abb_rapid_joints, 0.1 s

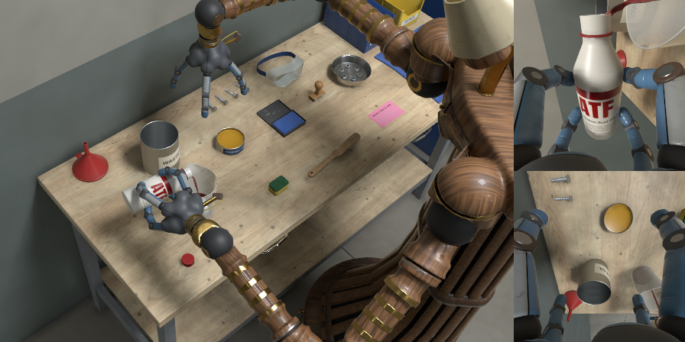R joints 53 94 -83 96 95 -96 -46, 712 -321 252, 0 0 -100, 0 100 0, 195, tips 0 -110 179, 109 0 179, 0 109 179, -109 0 179. L joints 56 52 -82 108 -121 32 -140, 818 57 203, 66 -70 -26, -64 -35 -68, 87, tips 0 56 178, 52 -6 177, 3 -51 178, -54 6 178. Torso joints 376. Camera 582 1082 1624, -2 -62 -78, -100 -6 7
T_ROB_R: MoveAbsJ [53.2,94.0,-83.3,96.2,94.6,-96.1,-46.5], vmax, fine, tool0;
T_ROB_R: g_MoveTo 195.4;
T_ROB_R: Set_thumb [0.0,-109.6,178.9];
T_ROB_R: Set_index [109.4,0.0,179.0];
T_ROB_R: Set_middle [0.0,109.4,179.0];
T_ROB_R: Set_ring [-109.4,0.0,179.0];
T_ROB_L: MoveAbsJ [55.6,51.7,-81.9,108.0,-120.7,32.3,-140.1], vmax, fine, tool0;
T_ROB_L: g_MoveTo 87.1;
T_ROB_L: Set_thumb [0.0,55.5,178.1];
T_ROB_L: Set_index [52.2,-6.3,177.4];
T_ROB_L: Set_middle [3.1,-51.2,177.6];
T_ROB_L: Set_ring [-54.0,5.8,177.7];
Set_torso [375.7];

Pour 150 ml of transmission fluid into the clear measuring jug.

T_ROB_L: MoveAbsJ [55.3,51.9,-81.3,106.9,-116.1,32.8,-138.5], vmax, fine, tool0;
T_ROB_L: g_MoveTo 72.4;
T_ROB_L: Set_thumb [0.0,37.0,173.1];
T_ROB_L: Set_index [27.2,-0.3,169.5];
T_ROB_L: Set_middle [-0.4,-27.8,169.7];
T_ROB_L: Set_ring [-27.6,0.1,169.8];
